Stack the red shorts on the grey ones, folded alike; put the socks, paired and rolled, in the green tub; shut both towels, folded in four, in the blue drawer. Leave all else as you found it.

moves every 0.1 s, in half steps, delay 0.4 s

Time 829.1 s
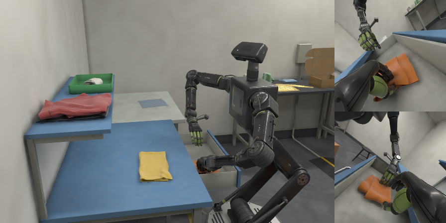C519 R545690660506591460514459410045t515517624i521577625m504577625r488577621l472579610e544606756 L552715618495594535513535407020t515470624i521435626m504435625r487436621l472434609e596642527

L500496507r500496500e486494502
L501496508496500499500t500506500i500494500m500494500r500494500l500494500e487494501
L500498507496500499500r500496500e484492501
L500496507496500499500t500506500i500495500m500494500r500494500l500495500e484490501
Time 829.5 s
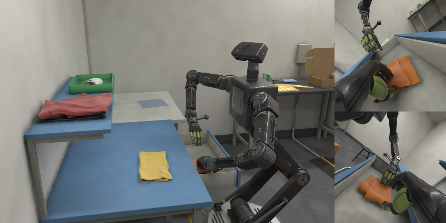C519 R545690660506591460514459410045t515517624i521577625m504577625r488577621l472579610e544606756 L552714619495592539514540409031t515476624i521430626m504430625r487429622l472428609e597644527

L500496507494500501500r500496500e486492502
L501498508494500501500t500506500i500494500m500495500r500494500l500495500
L501498508496500499500l500496500
L500496507496500499500t500506500i500494500m500495500r500495500l500494500
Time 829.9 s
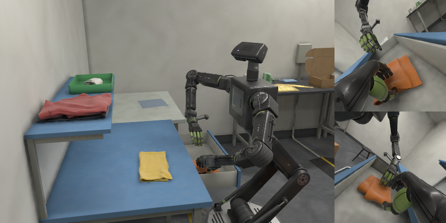C519 R545690660506591460514459410045t515517624i521577625m504577625r488577621l472579610e544606756 L552714620495593536514536408043t515482624i521424626m504424625r487424622l472421609e594642528

L503496507496500499500m500496500
L503498507496500499500l500498500
L501500506491500499500t500501500
L501502506487500498500i500501500l500501500
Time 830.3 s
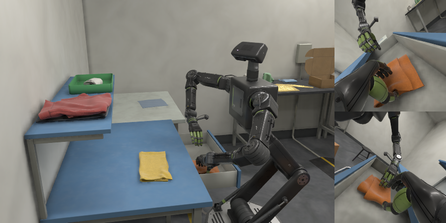C519 R545690660506591460513459410045t515517624i521577625m504577625r488577621l472579610e544606756 L552713622495594533514533407052t515487624i521419626m504419625r487418622l472417609e591640528

L500502503487500498500
L500504503487500498500t500498500i499500500r500504500l500504500e459470512
L503504502487500498500t500493500i500502500m500502500r500505500l500505500
L500502503488500499500t500499500i500501500m500501500r500501500l500499500e465476514
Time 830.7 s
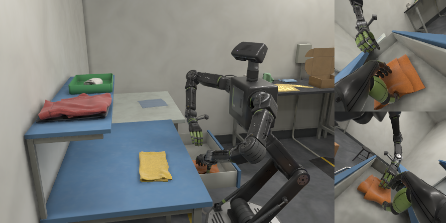C519 R545690660506591460514459410045t515517624i521577625m504577625r488577621l472579610e544606756 L552714623496596528514528405062t515491624i521415626m504415625r487415622l472412609e587638529

Lr500498500
Lt500503500r500497500
L503500500498500499500i500499500
Lr500498500
